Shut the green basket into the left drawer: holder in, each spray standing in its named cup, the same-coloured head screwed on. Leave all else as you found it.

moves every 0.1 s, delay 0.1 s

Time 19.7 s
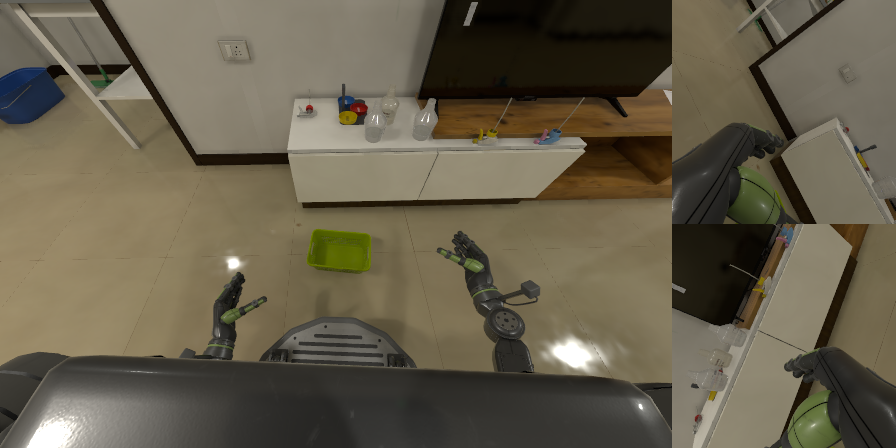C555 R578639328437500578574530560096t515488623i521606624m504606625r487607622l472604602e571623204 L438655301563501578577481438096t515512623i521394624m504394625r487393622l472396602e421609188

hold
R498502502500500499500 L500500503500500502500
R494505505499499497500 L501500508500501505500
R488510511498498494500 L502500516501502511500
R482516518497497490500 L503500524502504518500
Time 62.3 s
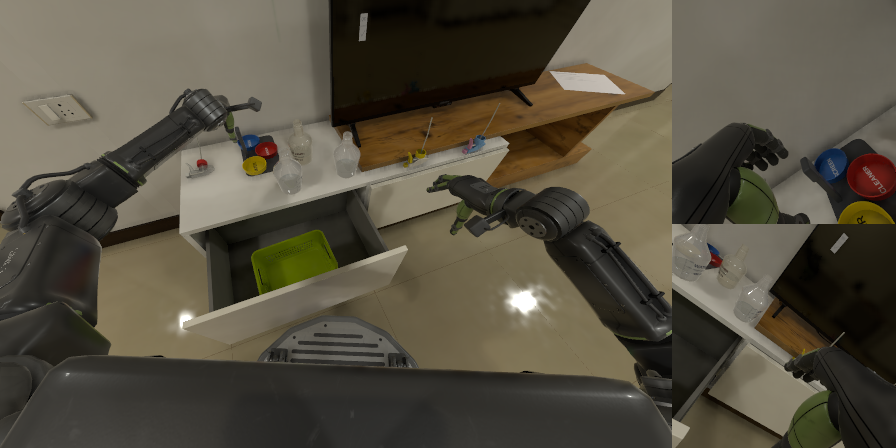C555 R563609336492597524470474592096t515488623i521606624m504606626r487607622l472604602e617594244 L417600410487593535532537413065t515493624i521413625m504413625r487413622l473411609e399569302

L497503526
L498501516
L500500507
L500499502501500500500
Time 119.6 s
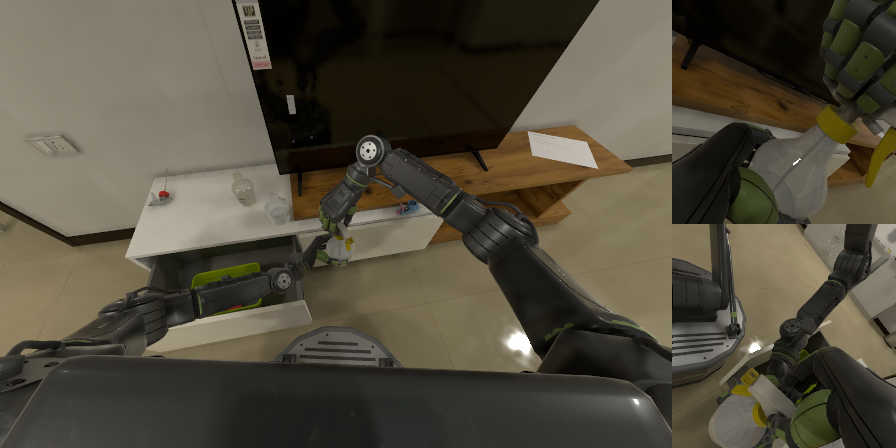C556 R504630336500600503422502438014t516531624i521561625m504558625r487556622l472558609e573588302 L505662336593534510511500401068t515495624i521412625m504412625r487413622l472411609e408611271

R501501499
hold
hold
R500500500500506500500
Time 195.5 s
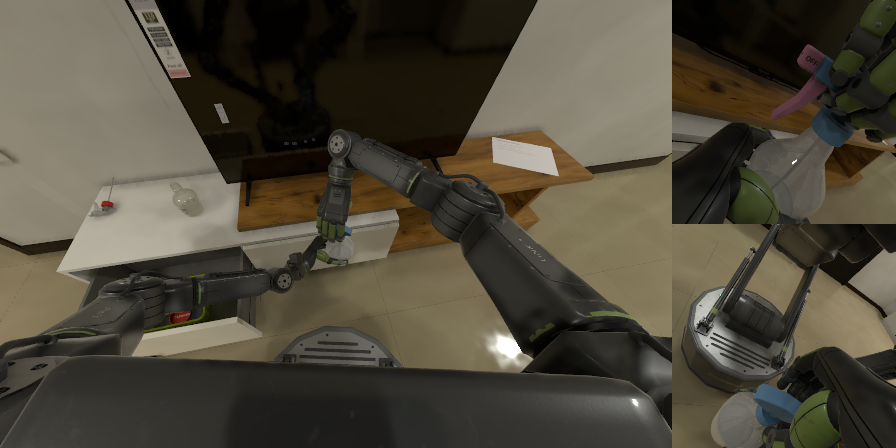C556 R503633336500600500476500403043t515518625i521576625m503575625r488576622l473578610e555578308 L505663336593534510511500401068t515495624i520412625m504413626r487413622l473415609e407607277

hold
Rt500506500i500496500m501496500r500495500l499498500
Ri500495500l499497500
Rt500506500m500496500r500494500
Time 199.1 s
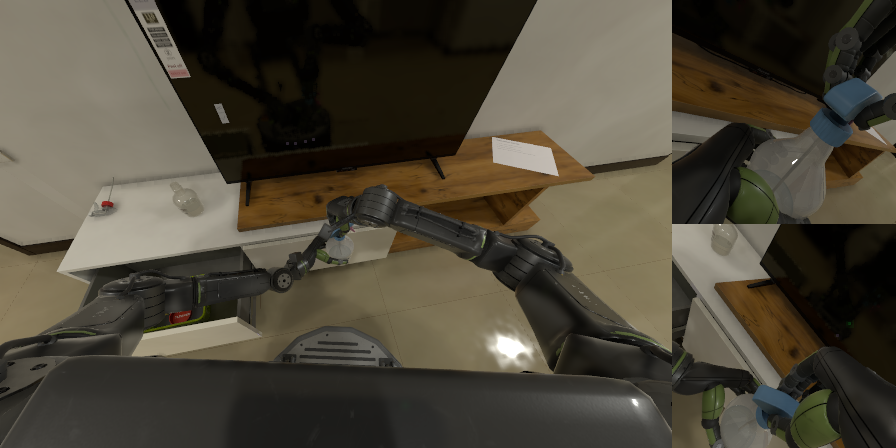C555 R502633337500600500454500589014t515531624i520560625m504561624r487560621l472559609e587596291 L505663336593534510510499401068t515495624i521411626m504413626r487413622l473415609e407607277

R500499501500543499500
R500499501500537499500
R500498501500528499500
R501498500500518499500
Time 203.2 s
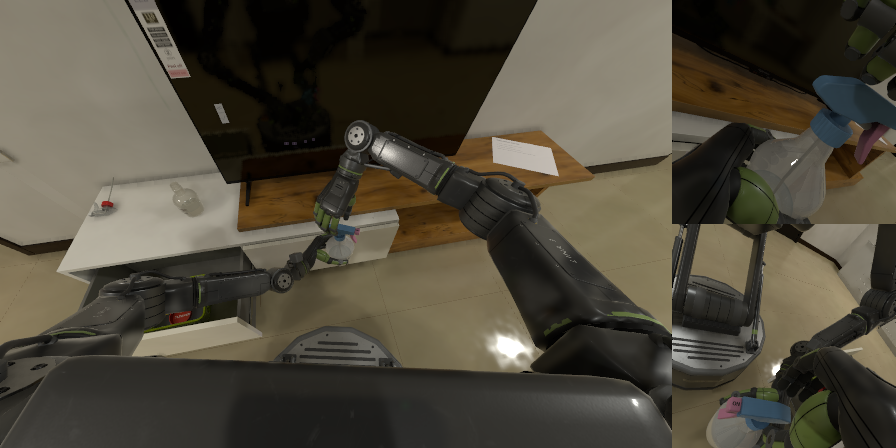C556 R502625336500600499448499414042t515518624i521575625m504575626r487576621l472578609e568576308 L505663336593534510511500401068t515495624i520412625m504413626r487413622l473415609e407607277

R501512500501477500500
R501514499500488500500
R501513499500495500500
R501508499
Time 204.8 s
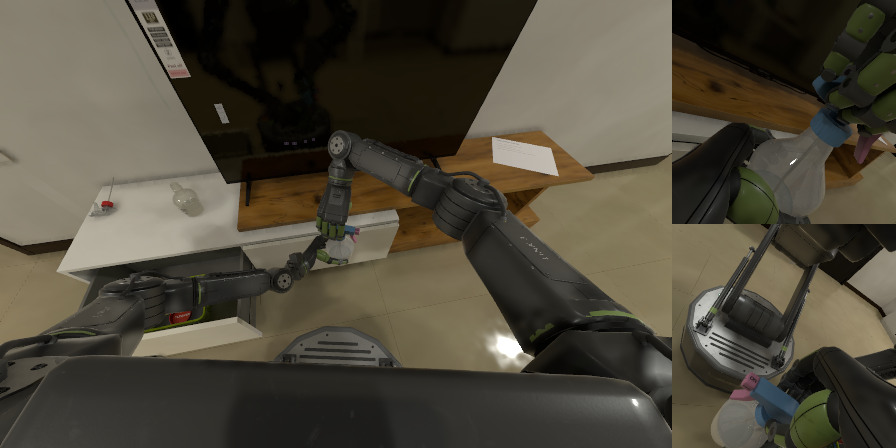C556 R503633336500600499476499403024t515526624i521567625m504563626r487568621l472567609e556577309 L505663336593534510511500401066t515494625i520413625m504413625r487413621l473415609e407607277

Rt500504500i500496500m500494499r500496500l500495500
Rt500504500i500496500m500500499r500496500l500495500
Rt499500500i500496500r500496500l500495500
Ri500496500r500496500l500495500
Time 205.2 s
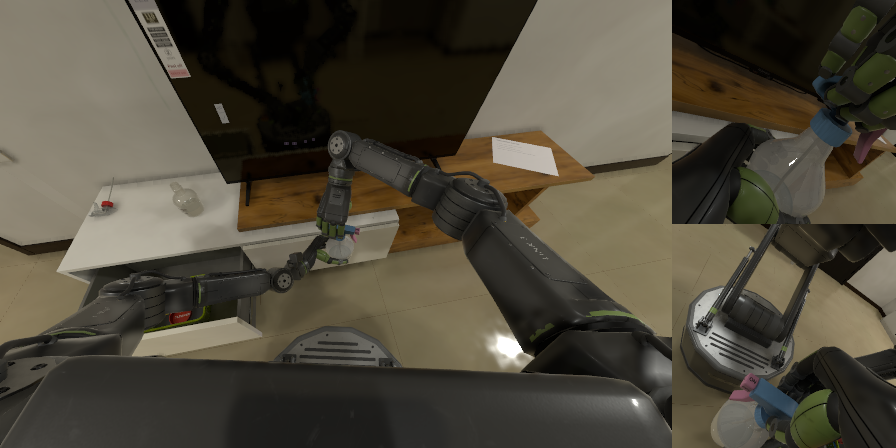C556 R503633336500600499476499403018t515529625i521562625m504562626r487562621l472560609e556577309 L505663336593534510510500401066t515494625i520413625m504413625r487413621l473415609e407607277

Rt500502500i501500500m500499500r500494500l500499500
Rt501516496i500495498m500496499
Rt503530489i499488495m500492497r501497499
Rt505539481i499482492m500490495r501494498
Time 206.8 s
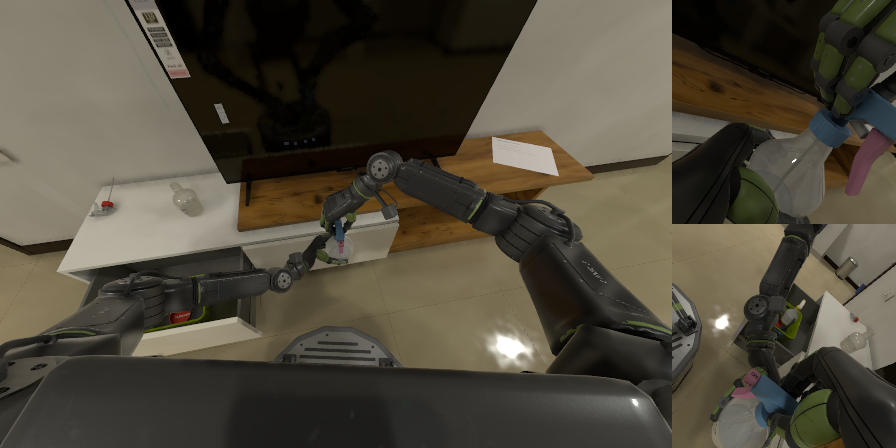C556 R502633336501600500401501489013t517533624i521561625m505560625r488559622l473558609e585583300 L505663336593534510510500401065t515494625i520413625m504413625r487413621l473415609e407607277

R499500499500545501500e514515484
R499500500499545500500t502535484
R499499500499545500500
R499499501500546500500
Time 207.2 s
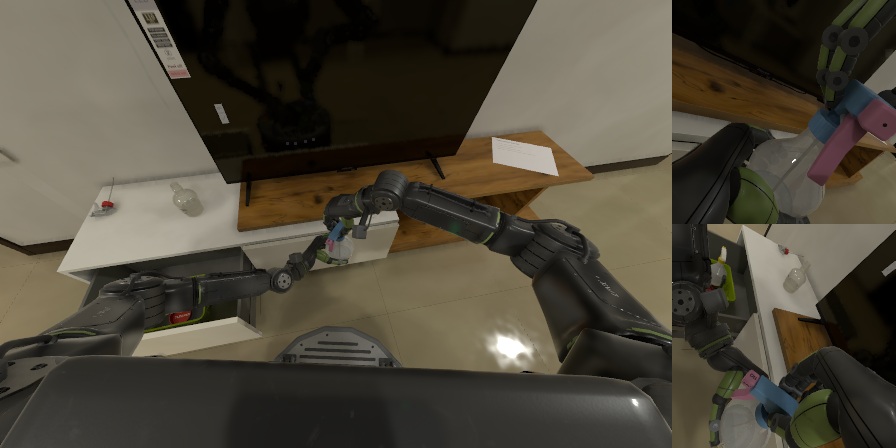C555 R502633336500600500415500553014t515532624i521560625m505560625r488560622l473558609e592588294 L505663336593534510510500401065t515494624i520413625m504413625r487413621l473415609e407607277

R500499501500547500500t505536483i499483493r501492497
R500499502500544500500i500486494r501489496
R500499502500540500500t512538482i500488495r501487495
R501500501500531500500t516539482i500491496r500486494 L499499500501498500500
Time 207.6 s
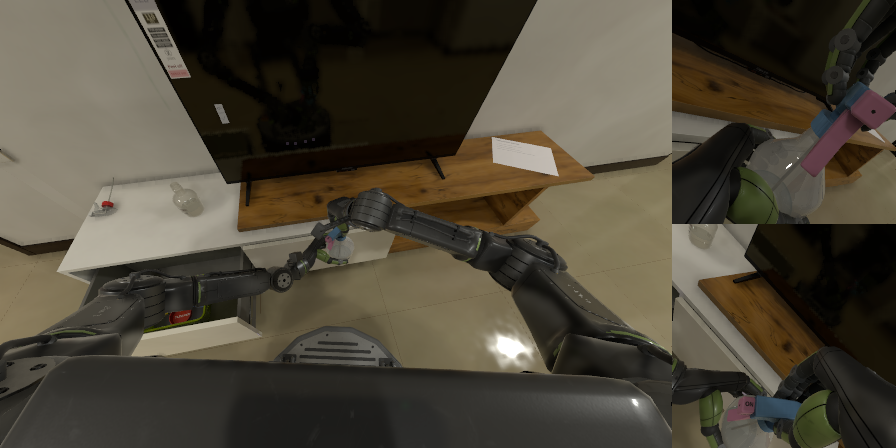C555 R501633337499600501469499595013t505529624i521554623m505561625r489568623l473558609e582598291 L505663336593535508509499400065t513494624i521413625m504414625r487414621l473415609e407607278

R502500500499521499500t518540482i499494497 L499499500501497500500
R502500500499512499500t520540482i499495498m499489496r499486495
Lt507462494i499517499r501506500l500503500
Rt522540481r499487495
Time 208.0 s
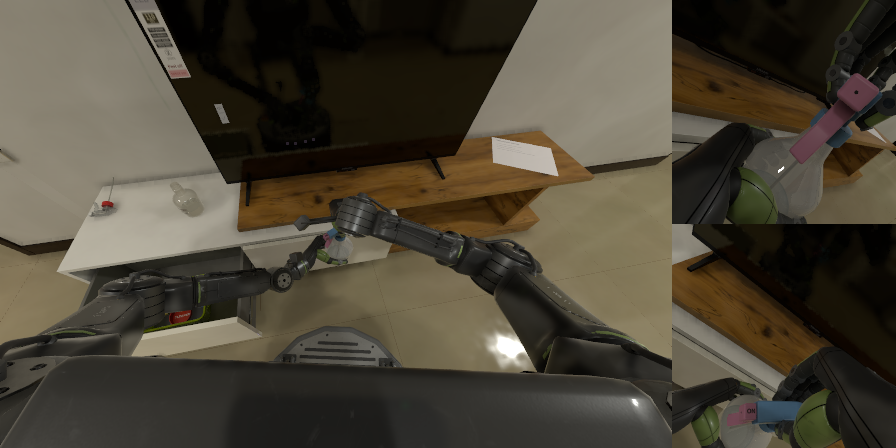C555 R501633337499600500486499599014t505529624i520554623m504562626r489569623l473558609e578600291 L505663336593535509509500400062t512492624i521414625m504415625r487414621l472415609e407607278

hold
Rt524539482i500495498r499489496 L499499500500498499500t506468496i499514499m500509498l500501500
R501500500500499499500t524536485i500497499m500489496r499490496 Lt502487500i500506500m500504499r500502500l500500501
R501500499500494500500t523533486i500498499m500490496r499489496 Lt500501500i500499500m500499500r500499500l500499500
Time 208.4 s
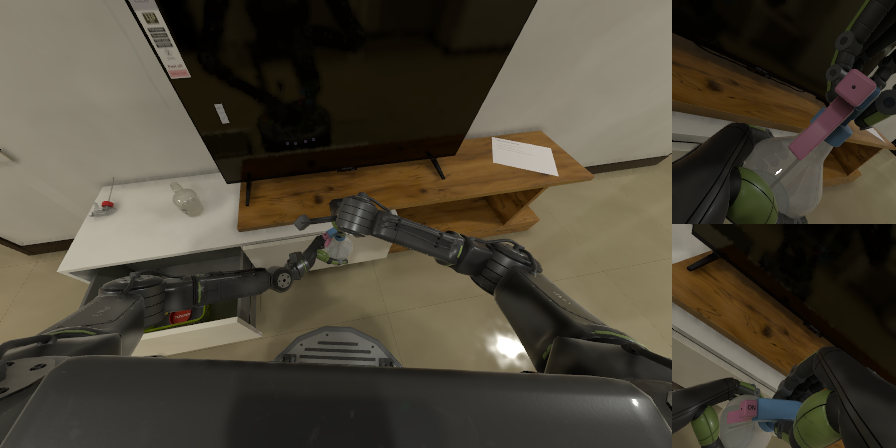C555 R501633337500600500486500599014t507530624i520555623m504562626r488569622l473558609e578600291 L505663336594535508509499400061t513492624i521414625m504416625r487415621l472416609e407607278

R501500499500485500500t521531488r499490496 Lt500503500i500497500m500496500r500496500
R500500499500477500500t518529488r500493497 L500499499501498500500t501504500i500496500m500495500r500495500l501498500
R500499498500476500500t509523491i499486496r500499500 Lt502510501i500488501m500485500r500486500l500488497
R500499498500478500500t504520492i499483495m501493497r500503502 Lt504515499i500484499m500481499r500487500l500485495
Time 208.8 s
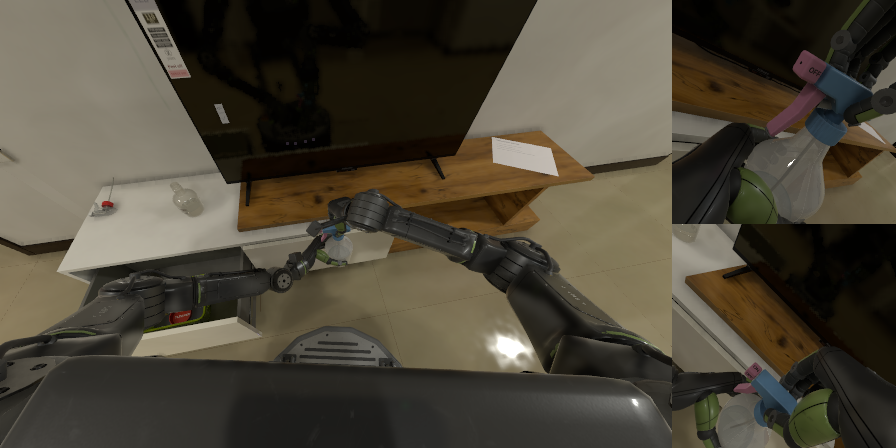C555 R502634337500600500456500590011t526535623i520565626m504558625r488560618l473558609e585597291 L505663336594534510510500401080t512501624i521406625m504408626r487408622l473411609e407607277

R499498499500485500500t498519493i500482494m501496498 L498499500t504514497i500488498m500486499r500490500
R499498499500493501500t495518493m500498499 L495499499t504509497i500497500m500495500r500493500l500493497
Rt495519493 L486500498t503505498r500496500
Rt495519493 L477500497t500498501l499497499
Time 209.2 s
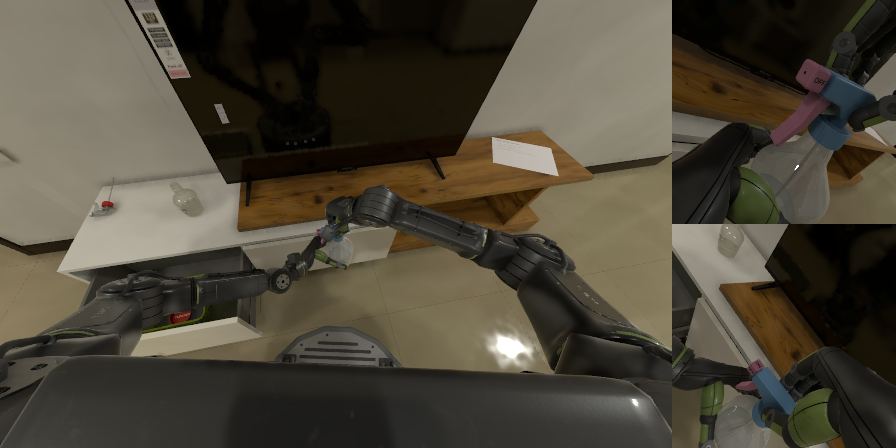C555 R502634337500600500443500582012t524534624i521563626m504558625r487563620l473558609e587595291 L503663336593534510511500401096t516515622i521395624m504394625r487396622l473398604e407607277

Ri499484495m501495498 L467499496t499495502m500501500
Ri499485495 L461497496500499500500
R502498499500501500500 L457494496500495500500t499497501
R504498499500504500500 L457490496500490500500e474485483
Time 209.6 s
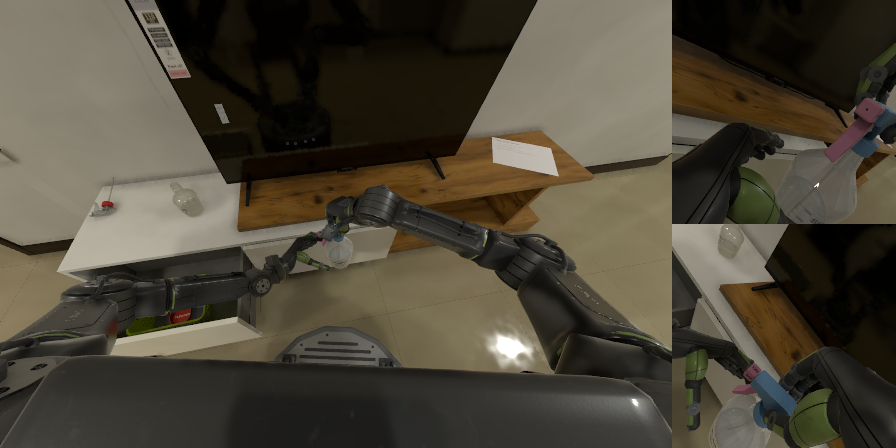C555 R502633337500600500443500582013t521533624i521563626m504560625r487563620l473558609e588595291 L488662335593534512513500401096t516512623i521396624m504396625r487395622l472398604e398602274

R509498499500508500500t497519493m500494497 L456485497500485500500e474486479
R513498499500512500500 L456482498500481500500e475486476
R517498498500516500500 L459480498500480500500e479486478
R519497498500519500500 L463481498500481500500e483486483
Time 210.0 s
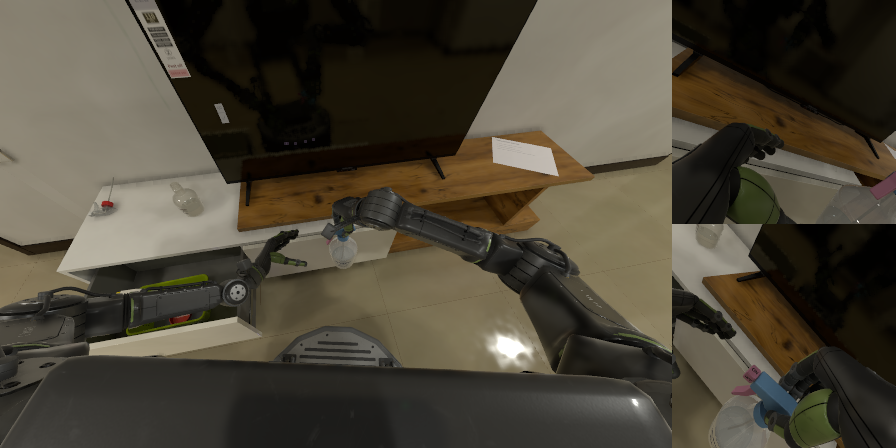C555 R506633336499600500456500590014t520533624i521563626m504560626r487563620l473558609e589596290 L468656334588535534536500407096t515511623i521396624m504396625r487395622l472398604e387596265

R521497499500520500500t497519493m501493497 L471486499500485500500
R521497499500519499500 L481490500500490500500
R521498499500520499500 L490494500500494500500
R521497498500520500500e502502497 L497497500
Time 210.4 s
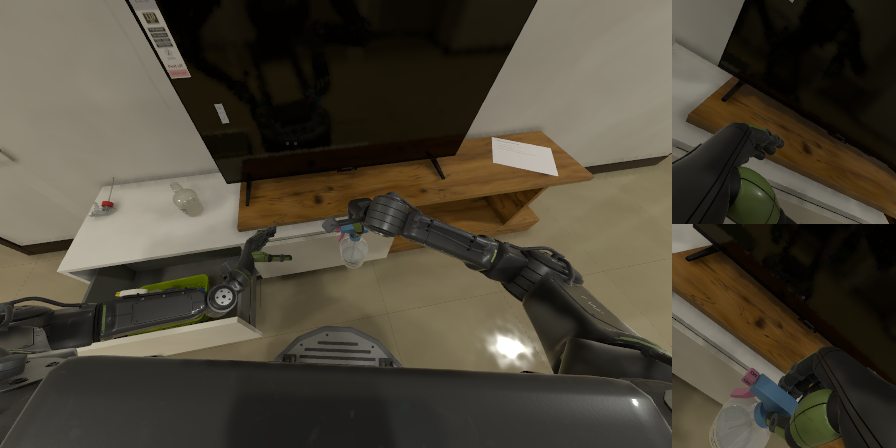C555 R516632336500600500488500599014t517533624i521562626m504561626r487563620l473558609e591599286 L456650335579535551555500416096t515511623i521396624m504396625r487395622l472398604e381591259

R521497498500520500500e502501498
R521497499500520500500
R519498499500518500500
R517498499499516499500
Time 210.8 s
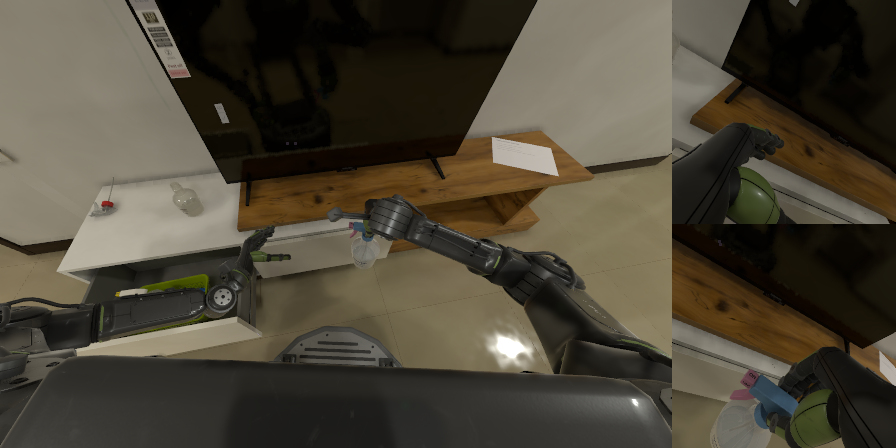C555 R525632335499600501518500598014t517532624i521562626m505561626r487563620l473558609e592600284 L456650335578535551555500416096t515511623i521396624m504396625r487395622l472398604e381591259

R513498499500512499500
R508498499500508500500
R504499500
hold
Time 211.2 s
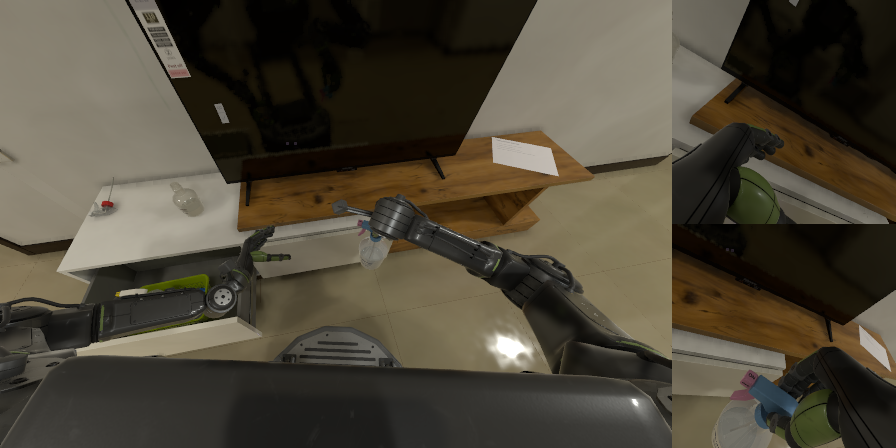C555 R529631335500600500530500595014t517532624i521562626m505561626r487563620l473558609e591601284 L456650335579535551555500416096t515511623i521396624m504396625r487395622l472398604e381591259

R501499500
hold
Rt498520493i499487495m500491496
B500503501
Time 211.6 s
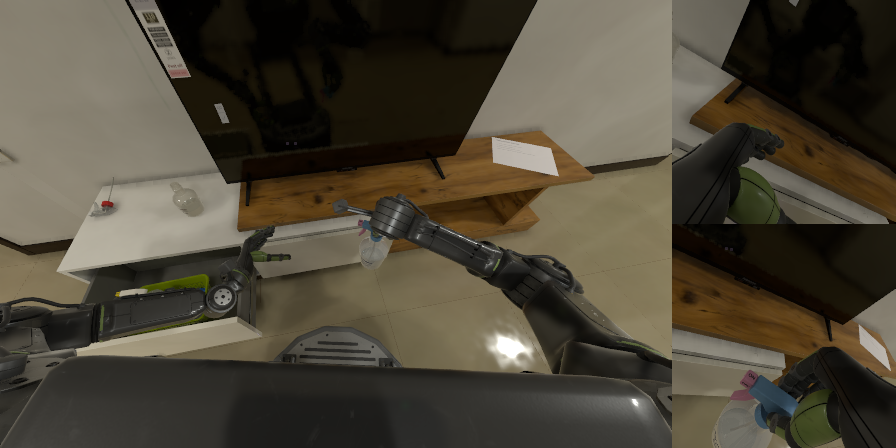C555 R529631335500600500530500595014t517532624i521562626m505561626r487563620l473558609e591601284 L456650335579535551555500416096t515511623i521396624m504396625r487395622l472398604e381591259

B499508502
B498516504
B497524506
B497531508
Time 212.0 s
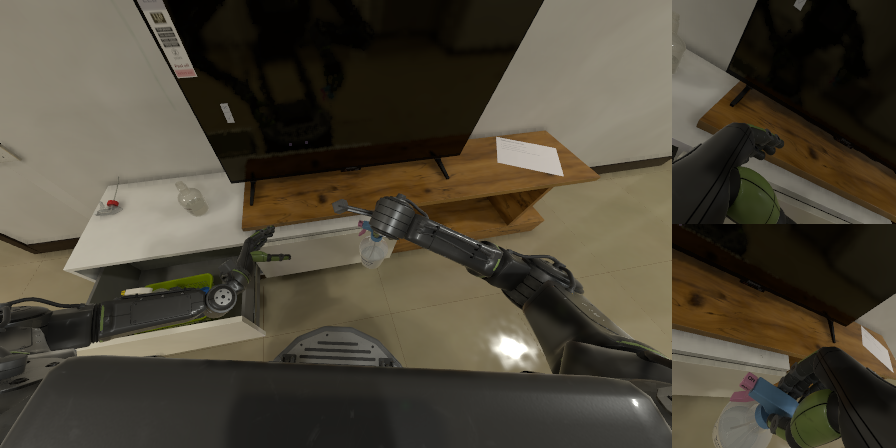C555 R528628339499600500530500595014t516532625i521561625m504561626r487563620l473558609e592598287 L455647338579535551554500416096t515511623i521396624m504396625r487395622l472398604e381588263

B496537509
B495543511
B494549512
B494554514
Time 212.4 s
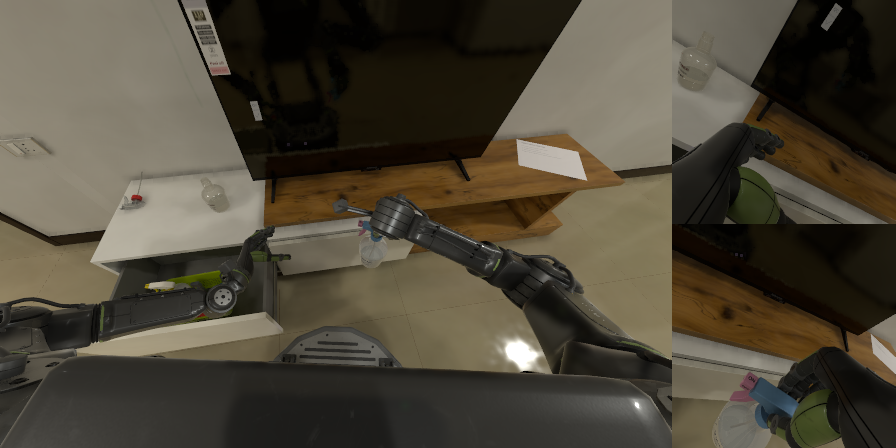C555 R521625340500600500530500595014t516532625i521561625m504561626r487563620l473558609e583594288 L448643339578535551555500416096t515511623i521396624m504396625r487395622l472398604e373584263

B494559515
B493562516
B492565516
B492567517
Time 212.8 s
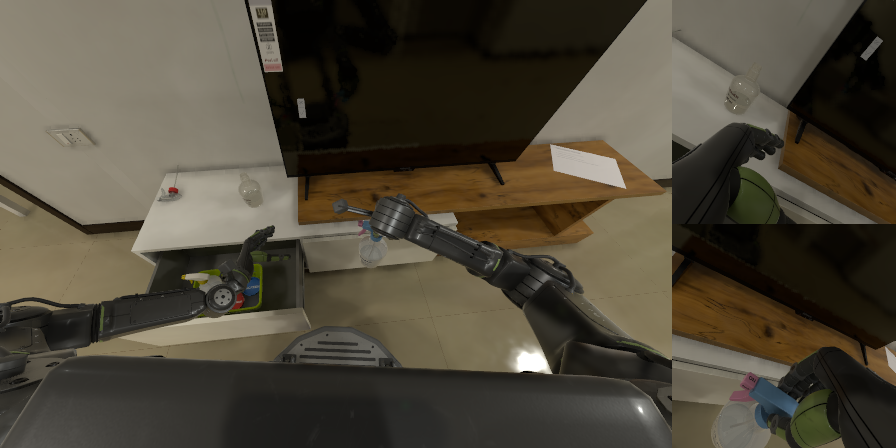C555 R521628339500600500529500596014t516532625i521561625m504561626r487563620l473558609e584597287 L448646338578535552555500417096t515511623i521396624m504396625r487395622l472398604e373587262

B492569518
B492570518
B491570518
B491569517
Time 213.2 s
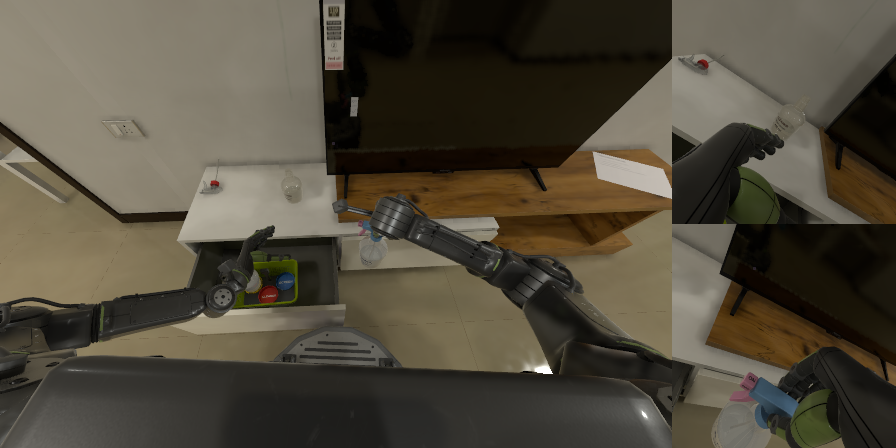C557 R520630333500600500529500596014t516532625i521561625m504561626r487563620l473558609e587600282 L447649332578535552556500417096t515511623i521396624m504396625r487395622l472398604e377590256

B492568517
B493565517
B493562516
B493558514
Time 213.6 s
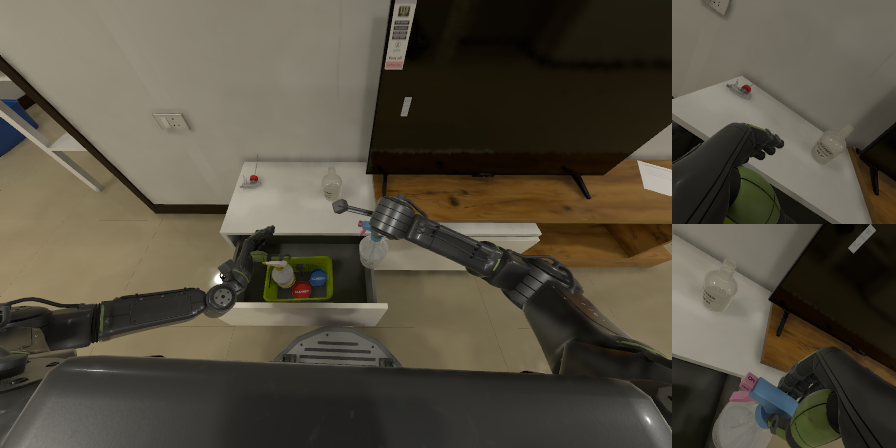C556 R525630336500600500529500596014t516532625i521561625m504561626r487563620l473558609e592600284 L452649334578535552555500417096t515511623i521396624m504396625r487395622l472398604e381590259

B494553513
B495547512
B495543511
B496536509
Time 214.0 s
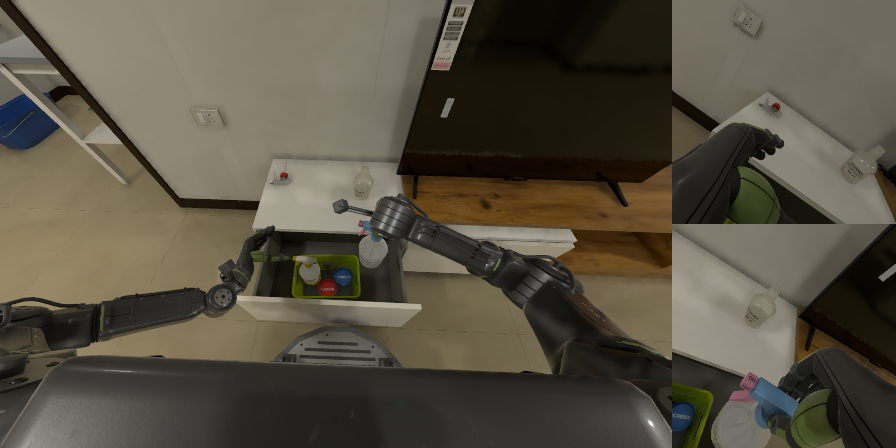C555 R527628338500600500529500596014t516532625i521561625m504561626r487563620l473558609e593598287 L454647336578535552556500417096t515511623i521396624m504396625r487395622l472398604e383588260

B497529508
B498522506
B498515504
B499507502
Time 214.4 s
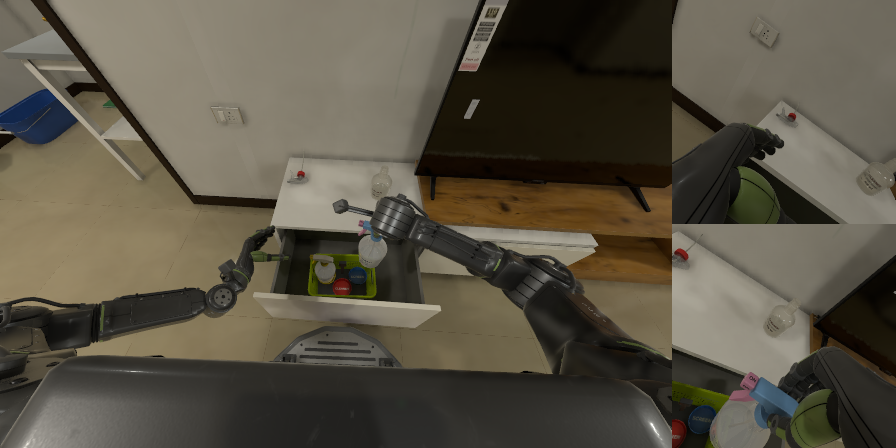C556 R529630335500600500531500595014t516532625i521561625m504561626r487563620l473558609e592600283 L456649335579535550554500416096t515511623i521396624m504396625r487395622l472398604e381590260

hold
hold
hold
hold
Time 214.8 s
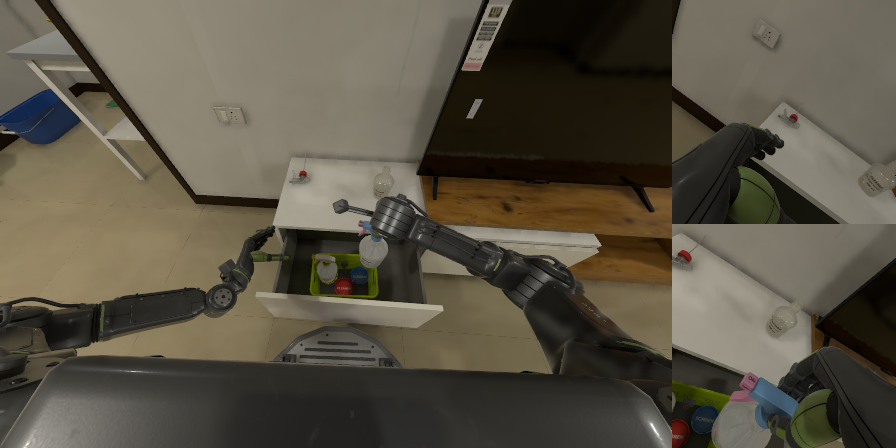C556 R531634337500600500531500595014t516532625i521561625m504561626r487563620l473558609e593603284 L458652337579535550553500415096t515511623i521396624m504396625r487395622l472398604e382593263

hold
Ri499489497
hold
hold
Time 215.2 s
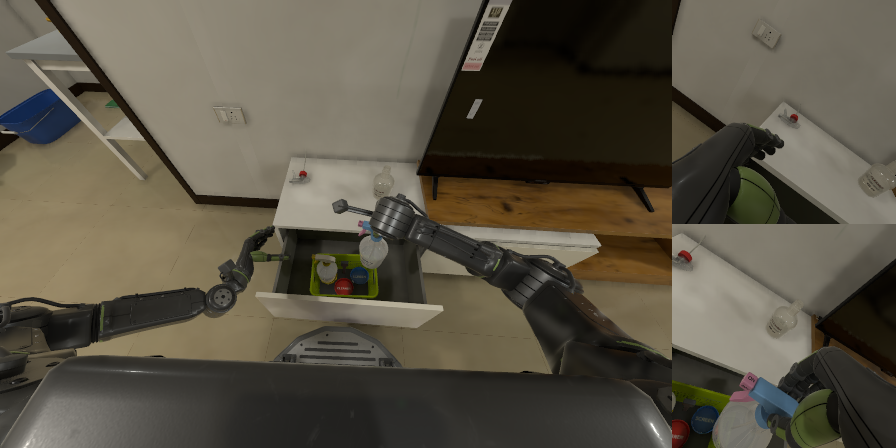C556 R531634337500600500531500595014t516532624i521561625m504561626r487563620l473558609e593603284 L458652337579535550553500415096t515511623i521396624m504396625r487395622l472398604e382593262

hold
hold
hold
hold
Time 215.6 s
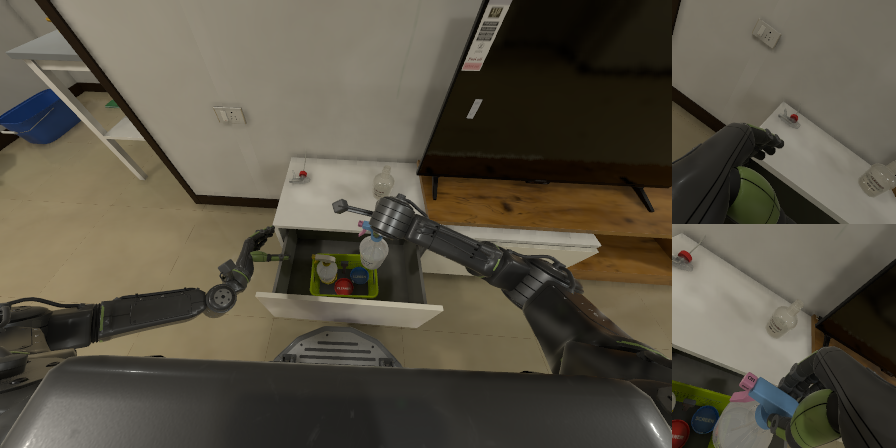C556 R531634337500600500531500595014t516532624i521561626m504561626r487563620l473558609e593603284 L458652337579535550553500415096t515511623i521396624m504396625r487395622l472398604e382593262

hold
hold
hold
hold
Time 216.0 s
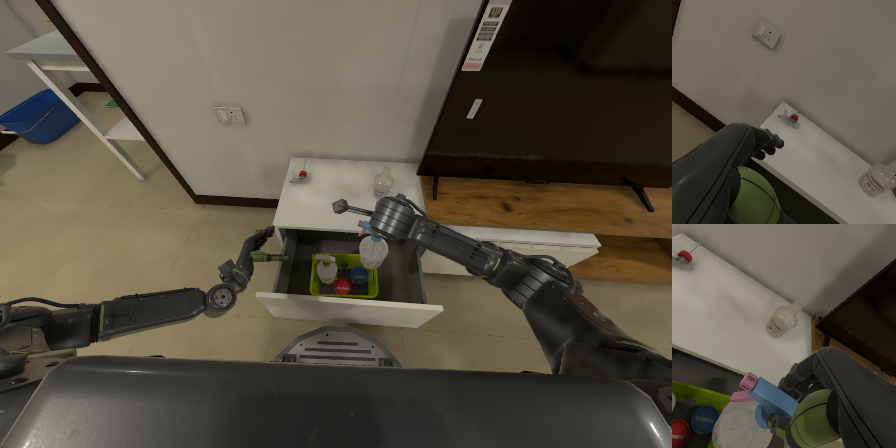C556 R531634337500600500531500595014t516532624i521561626m504561626r487563620l473558609e593603284 L458652337579535550553500415096t515511623i521396624m504396625r487395622l472398604e382593262

hold
hold
hold
R500500503
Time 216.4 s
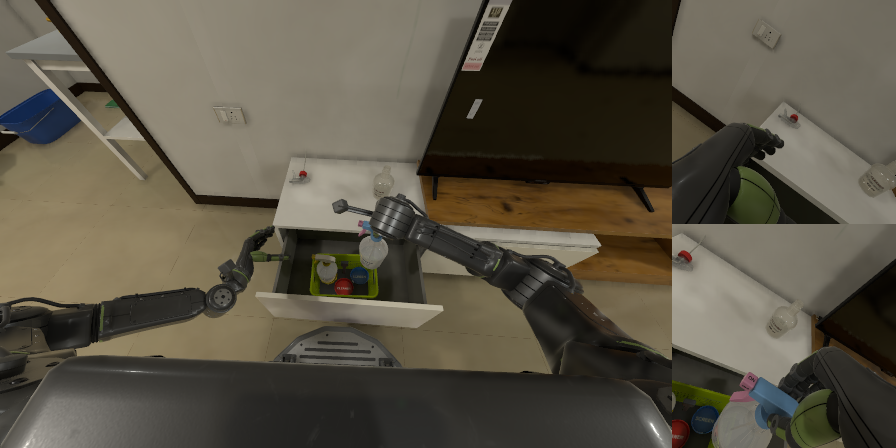C556 R531634337500600500531500595014t516532624i521561626m504561626r487563620l473558609e593603284 L458652337579535550553500415096t515511623i521396624m504396625r487395622l472398604e382593262

R499501507
R498503513500499500500
R498507517500498500500
R498514519
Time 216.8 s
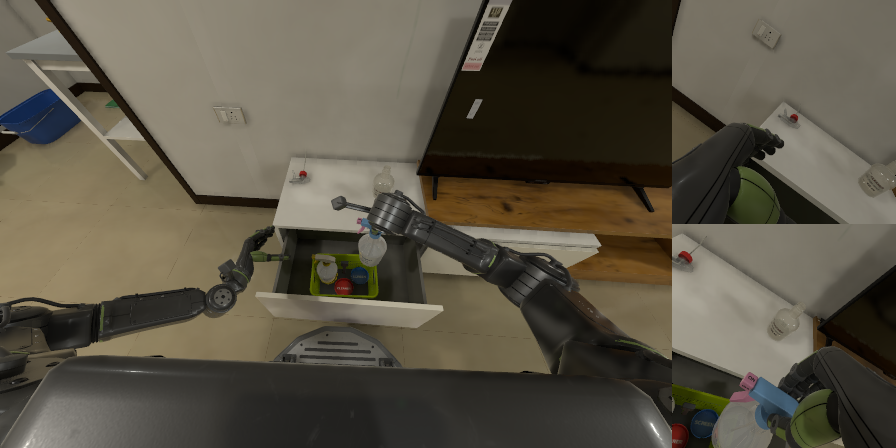C556 R530636342500600500530500595014t516532624i521561626m504561626r487563620l473558609e591603286 L458652337579535550553500415096t515511623i521396624m504396625r487395622l472398604e382593263

R497521519500499500500
R497529516
R498535512501499500500
R499541506e496509493
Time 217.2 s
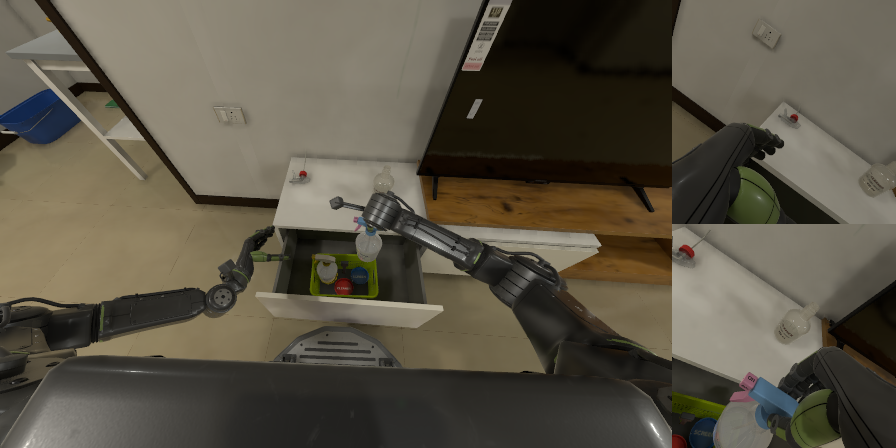C556 R529646349500600500529500596014t516532624i521561626m504561626r487563620l473558609e589605286 L458653337579535550553500415096t515511623i521396624m504396625r487395622l472398604e382593262

R500545502e495510492
R501548500t499520493i500488496e493512490
R500547499500500501500e491513490
R500544499e490512492
